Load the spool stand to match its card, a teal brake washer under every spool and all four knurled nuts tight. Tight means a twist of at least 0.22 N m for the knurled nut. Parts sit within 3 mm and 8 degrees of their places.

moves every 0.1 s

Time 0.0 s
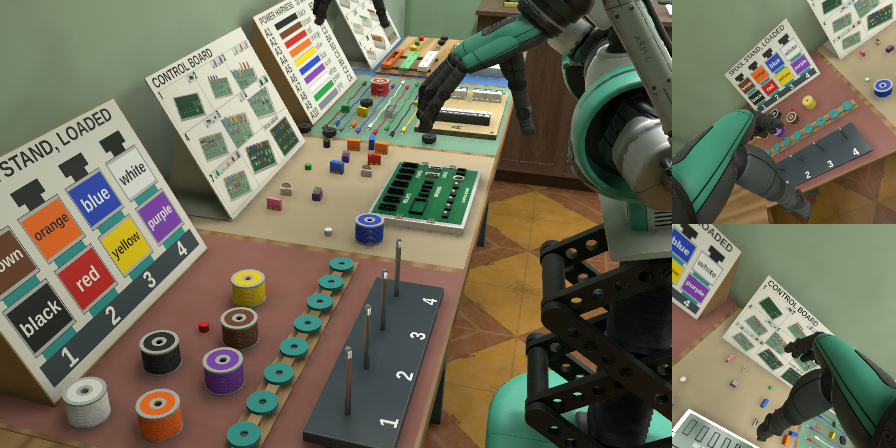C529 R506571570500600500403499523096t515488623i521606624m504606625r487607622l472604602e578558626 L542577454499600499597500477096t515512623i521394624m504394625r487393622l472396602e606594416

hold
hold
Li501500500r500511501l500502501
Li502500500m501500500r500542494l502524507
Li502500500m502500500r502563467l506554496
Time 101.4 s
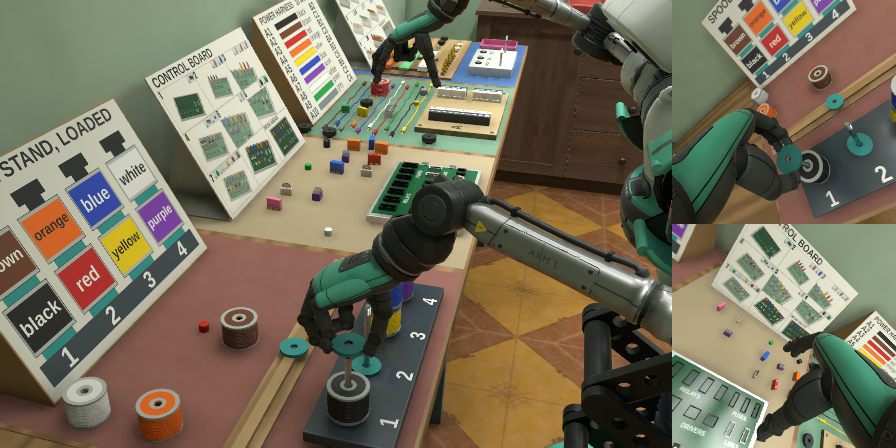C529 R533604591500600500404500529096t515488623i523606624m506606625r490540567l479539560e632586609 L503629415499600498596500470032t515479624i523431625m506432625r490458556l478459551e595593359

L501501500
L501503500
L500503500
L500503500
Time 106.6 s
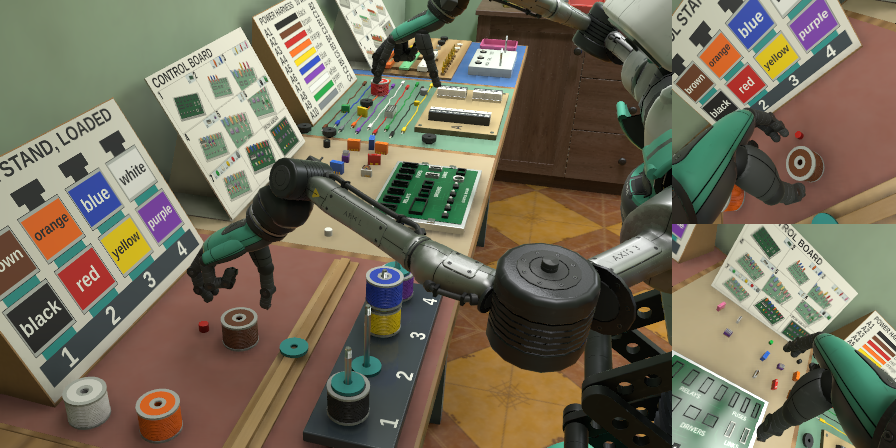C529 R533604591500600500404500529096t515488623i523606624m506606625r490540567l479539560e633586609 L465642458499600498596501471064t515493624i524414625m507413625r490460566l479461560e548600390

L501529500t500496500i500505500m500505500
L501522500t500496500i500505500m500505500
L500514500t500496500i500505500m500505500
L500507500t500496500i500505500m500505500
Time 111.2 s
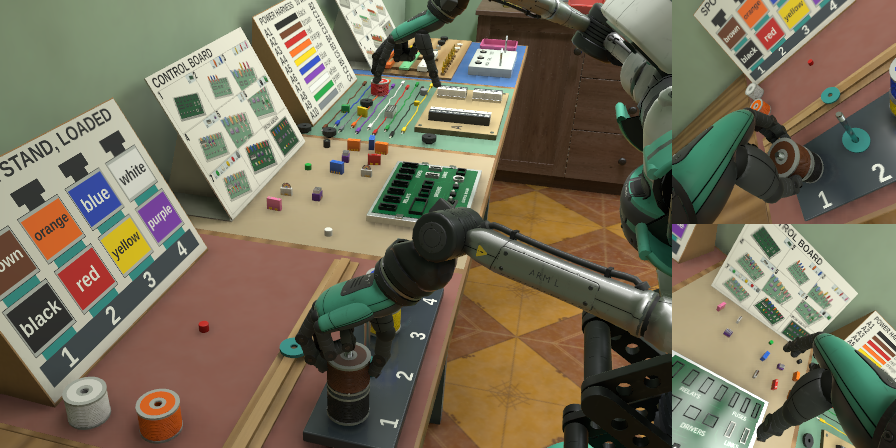C529 R533604591500600500404500529096t515488623i523606624m506606625r490540567l479539560e632586609 L503636416498600498596501471044t516484624i523425625m506425625r490457555l478458551e596593359

L500500500500502500500t499500500i501500500m500500501
L500500500500500500500t500501500i500499500m500499500
L500497500t500501500i500498500m500498500
L500486500500499500500t500502500i499498500m500498499
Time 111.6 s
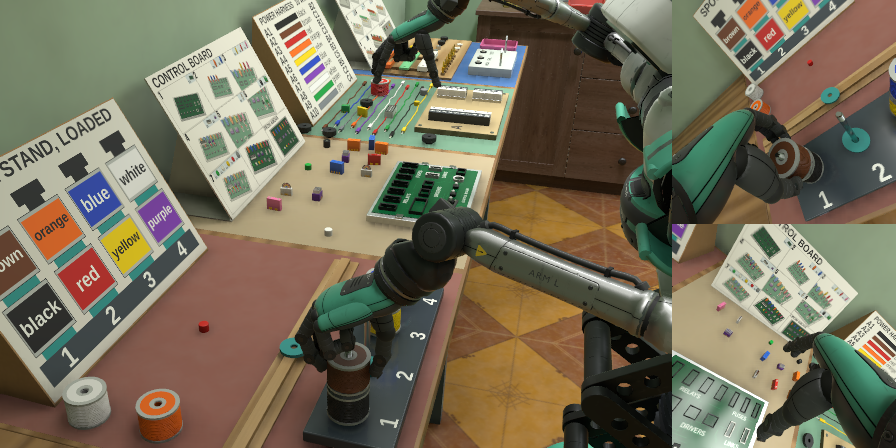C529 R533604591500600500404500529096t515488623i523606624m506606625r490540567l479539560e632586609 L503636416498600498596501471048t515486624i523423625m506423625r490457555l478458551e596593359

L499473502t500502500i500497500m500497500
L496468515t500506500i500493500m500493500r500502504l500501503
L492471530500501500500t500504500
L487481543r500502507l501502506
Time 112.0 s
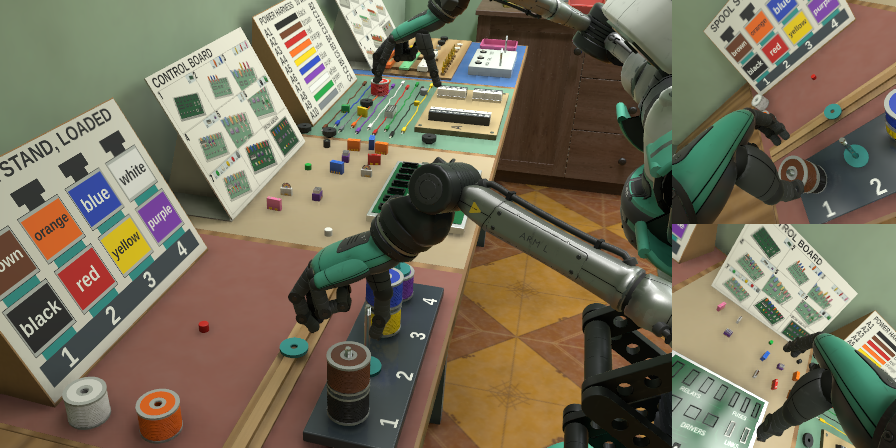C529 R533603591500600500404500529096t515488623i523606624m506606625r490540567l479539560e632586609 L501624422498600498596502471059t515491624i523417625m506417625r490459559l478459553e589593361

L484491551500501499500r500500504l501501503
L483496554500502500500r500500504
L483496554l500500502e453499526
L484497554500501500500r500500502
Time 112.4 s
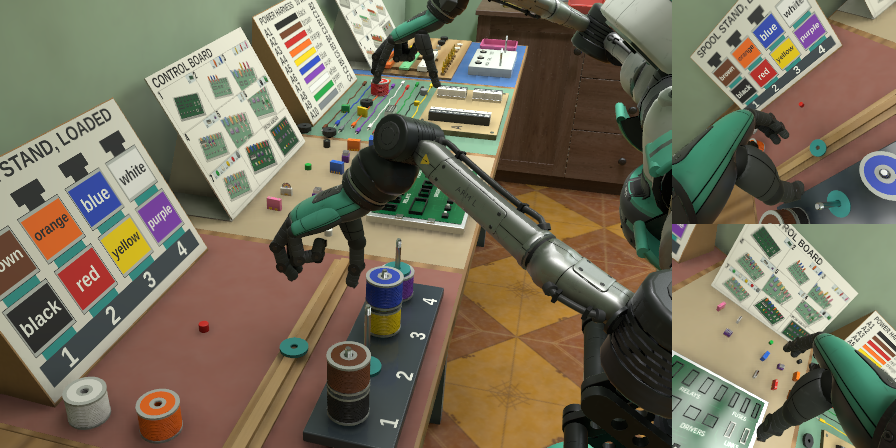C529 R533604591500600500404500529096t515488623i523606624m506606625r490540567l479539560e632586609 L494621444498600498595501469061t515491624i523416625m506416625r490459564l478460557e568594370

L485496554500501500500r500500502
L485497554500502500500l500500502
L484497554r500501501
L484497554501501501500e469495541
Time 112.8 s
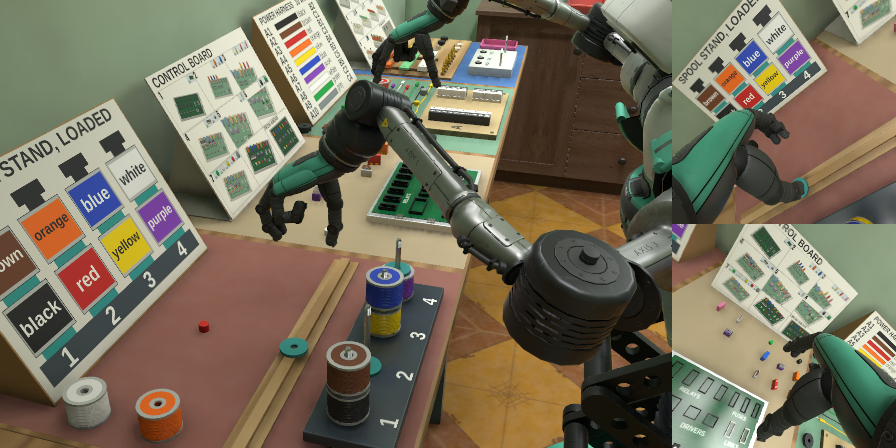C529 R533604591500600500404500529096t515488623i523606624m506606625r490540567l479539560e632586609 L488620468499600498594500467061t515491624i523416625m506416625r490459566l478460559e550593387

L484496553501501501500
L484496553500502501500
L484497554
L483497554
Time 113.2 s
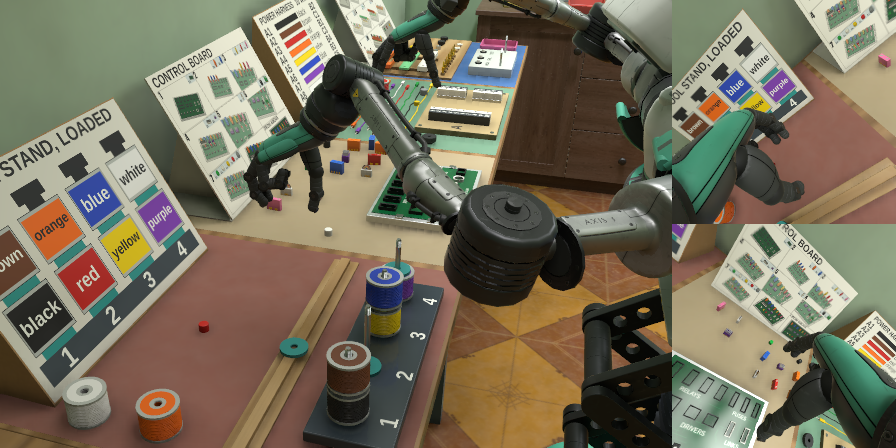C529 R533604591500600500404500529096t515488623i523606624m506606625r490540567l479539560e632586609 L481618491499600498594500465061t515491624i523416625m506416625r490460566l478460559e539591408

L484497553501501501500
L484497553501502501500e492492552
L484496552
L485496548
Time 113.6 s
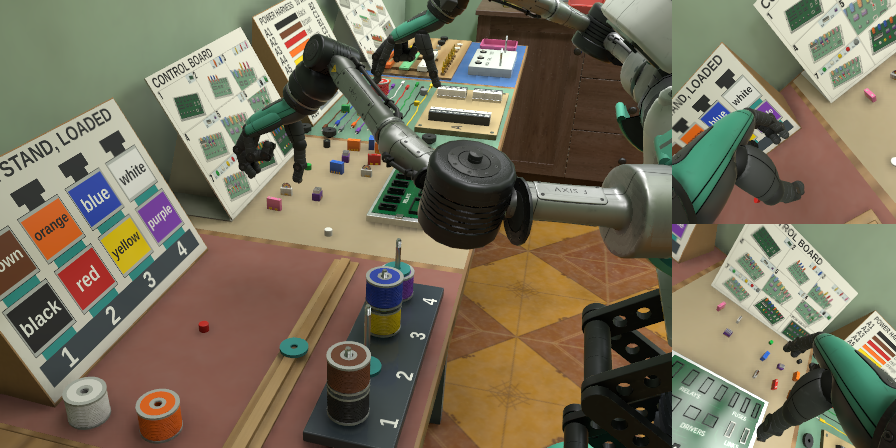C529 R533604591500600500404500529096t515488623i523606624m506606625r490540567l479539560e632586609 L474617514499600498593500463061t515491624i523416625m506416625r490460566l478460559e535588431

L487498541500501501500
L492498523
L497498507
hold
